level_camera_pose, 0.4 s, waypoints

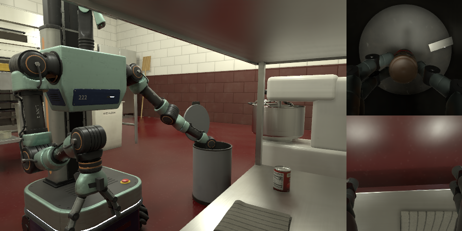R -218 356 583, 4 100 -3, 59 0 81, 126, tips 0 -75 146, 12 74 147, -12 74 147. L 258 541 1389, 13 99 8, 28 4 -96, 30, tips 0 24 145, 12 -22 146, -12 -23 147. Camera 676, 0 10 99, 100 0 0
R445589396504600497559500581126t500500500i500500500m500500500 L564635597513599508528504404030t500500500i500500500m500500500

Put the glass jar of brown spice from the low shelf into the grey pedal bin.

L565637598519598506527501404015t500476490i500519493m500521492
